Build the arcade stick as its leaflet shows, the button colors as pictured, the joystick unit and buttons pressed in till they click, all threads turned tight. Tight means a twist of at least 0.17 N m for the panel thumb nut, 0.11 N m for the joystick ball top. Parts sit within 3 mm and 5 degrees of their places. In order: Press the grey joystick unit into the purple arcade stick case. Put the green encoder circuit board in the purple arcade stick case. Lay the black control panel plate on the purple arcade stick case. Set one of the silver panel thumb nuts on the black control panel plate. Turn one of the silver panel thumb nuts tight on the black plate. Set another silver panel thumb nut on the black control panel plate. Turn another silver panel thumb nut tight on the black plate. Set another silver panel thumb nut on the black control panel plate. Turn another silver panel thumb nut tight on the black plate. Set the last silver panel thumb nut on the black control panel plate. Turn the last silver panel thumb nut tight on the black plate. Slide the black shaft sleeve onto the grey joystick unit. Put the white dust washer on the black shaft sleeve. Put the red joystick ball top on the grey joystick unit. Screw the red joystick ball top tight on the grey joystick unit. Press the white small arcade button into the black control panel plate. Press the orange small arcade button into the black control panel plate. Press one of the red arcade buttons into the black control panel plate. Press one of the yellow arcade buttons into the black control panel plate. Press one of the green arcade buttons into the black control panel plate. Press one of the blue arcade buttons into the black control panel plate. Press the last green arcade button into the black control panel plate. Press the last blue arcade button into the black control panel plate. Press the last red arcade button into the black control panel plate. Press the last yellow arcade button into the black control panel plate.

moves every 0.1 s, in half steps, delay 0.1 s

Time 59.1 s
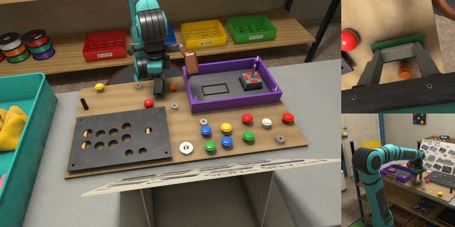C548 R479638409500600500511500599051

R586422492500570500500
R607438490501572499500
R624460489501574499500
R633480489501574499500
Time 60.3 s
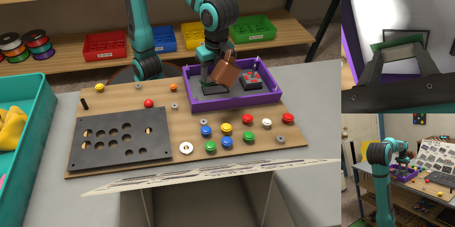C548 R527636405500600500596500526051

R508532497499528499500
hold
hold
hold
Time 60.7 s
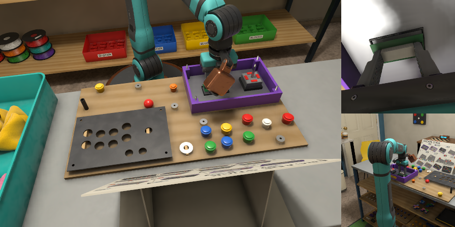C548 R529641405500600500599500511051

hold
R499508499
R499516499501498501500
R499522499
R499524499
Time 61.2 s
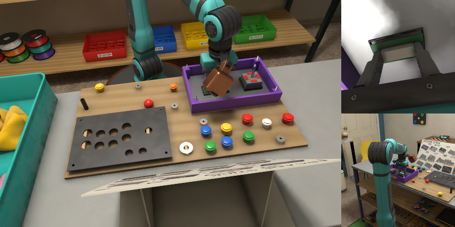C548 R529642405500600500599500511051

hold
hold
hold
R500504497
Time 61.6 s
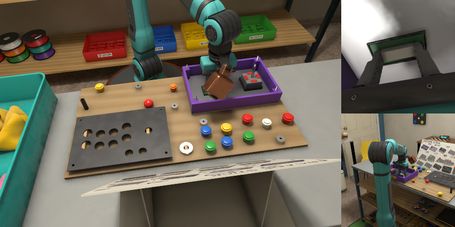C548 R529644405500600500599500511051

hold
hold
R500504497500500500510
hold
hold
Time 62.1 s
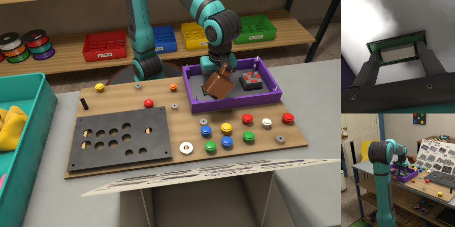C548 R529644405500600500599500511061

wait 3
R499486499
R497470497
R493448493500502500500
R484432488500506500500
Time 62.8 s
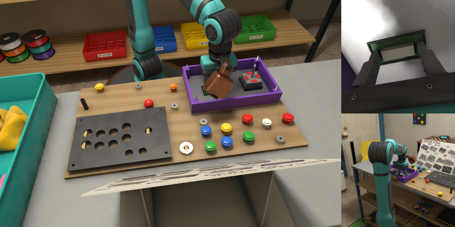C548 R529643405500600500599500511061

R464424475500512500500
R440426461500518500479
R414436446500522500500
R397452435500522500500
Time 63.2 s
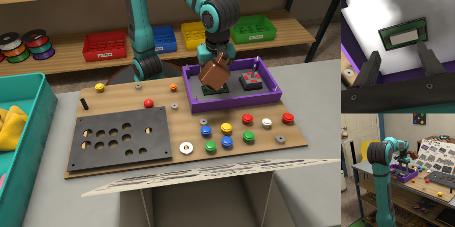C548 R524631402500600500600500506058

R385466427500522500500
R379480424500522500500
R378492423501522501500
R375500423501522501500
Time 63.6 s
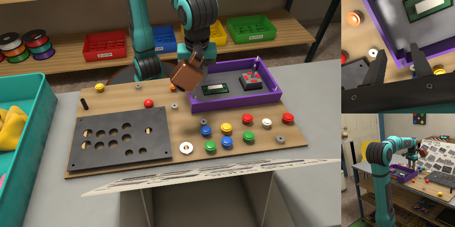C548 R508624392501600500600499494040

R375508423500522503500
R375512423499524501500
R376516422499522501500
R376522422500522503500
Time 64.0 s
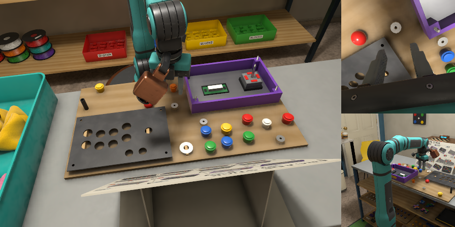C548 R486625379501600500598499480040

R376526422500522503500
R378530423500524503500
R381534426499524501500
R388538430499522501500
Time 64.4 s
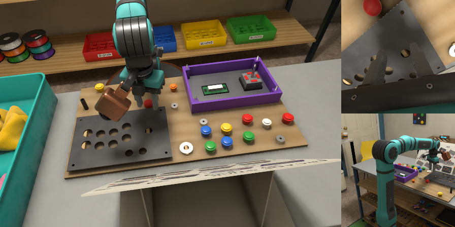C548 R467628367501600500595499468040

R401540439499522501500
R417538448501522501500
R439536460501518501500
R459532471500514503500
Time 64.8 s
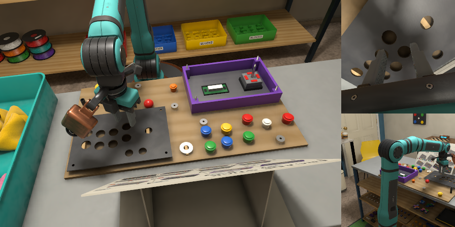C548 R454633359501600500591499458040

R478524483499508501500
hold
hold
hold
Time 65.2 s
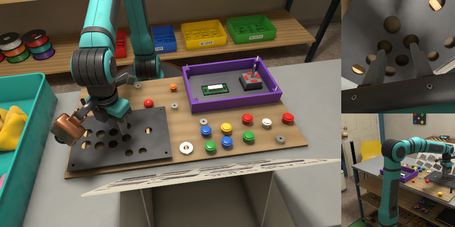C548 R449636356500600500588500452040

hold
R499514499
R499528499
R499542499
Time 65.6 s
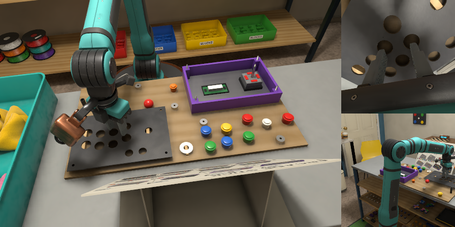C548 R448638356500600500588500452040

R500550497
R500546497
R500540497
hold
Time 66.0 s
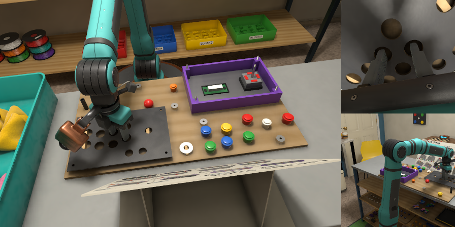C548 R448644356500600500588500452040

R499514499
hold
hold
hold
R500502497500500500475
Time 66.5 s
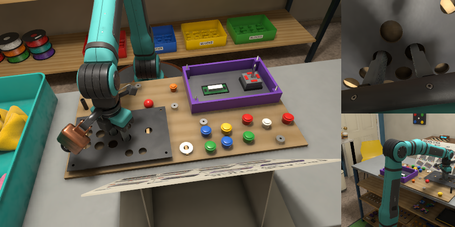C548 R448646356500600500588500452040

hold
hold
hold
hold
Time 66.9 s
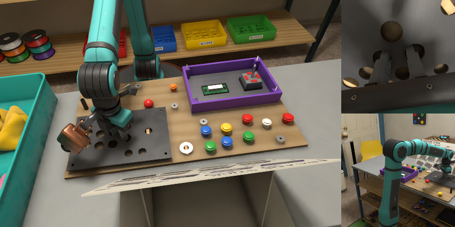C548 R448646356500600499588500452026

hold
R499488499
R501472499
R509450502
R522434509
R546424524
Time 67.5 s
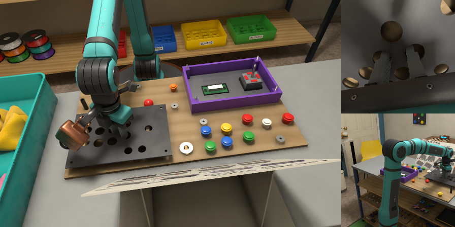C548 R450640357500600499588500452026

R569422537
R590426550
R601434555
R610444560
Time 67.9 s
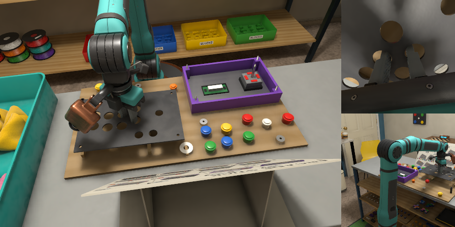C548 R462629364500600499588500452026

R616450563501498499500
R617456564
R619460566
R620466567
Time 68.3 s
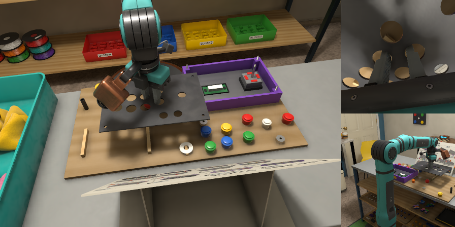C548 R478622372499600499588500453026

R623470567
R623474567
R623476567
R623482567
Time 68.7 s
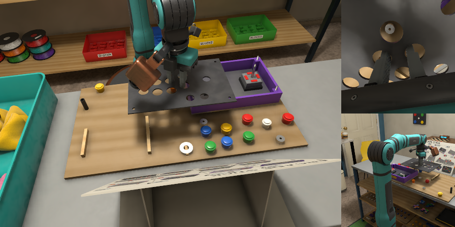C548 R500617385499600499588500453026

R625486568
R625492568501498499500
R625496568
R620506567
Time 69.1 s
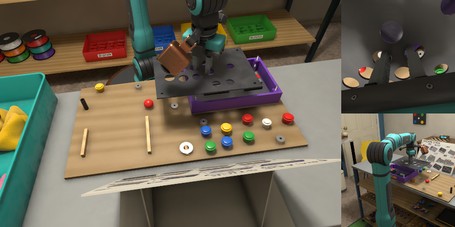C548 R519615395499600499588500453026

R615516565
R599530555
R580542543
R554554527
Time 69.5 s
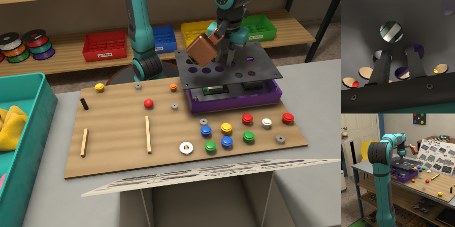C548 R535619405499600499588500453026

R530562514
R512558505
R504548501
R501530499
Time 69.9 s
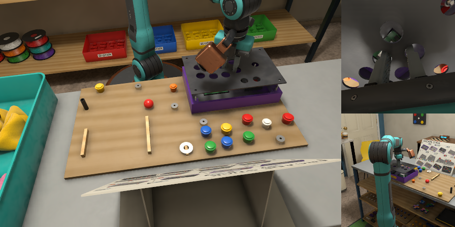C548 R539628407500600500588500453026

hold
hold
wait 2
R500506497
R500512497
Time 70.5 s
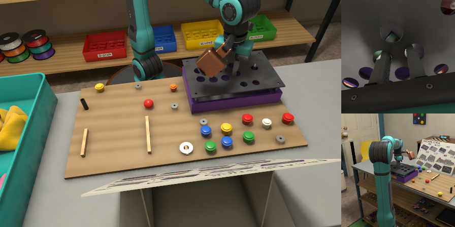C548 R540630407500600500588500453026

R500516497
R498516496
hold
hold
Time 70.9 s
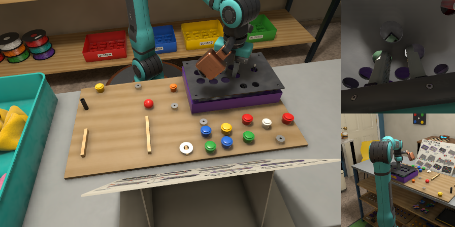C548 R540633407500600500588500453026

R499502499
hold
hold
R500498497
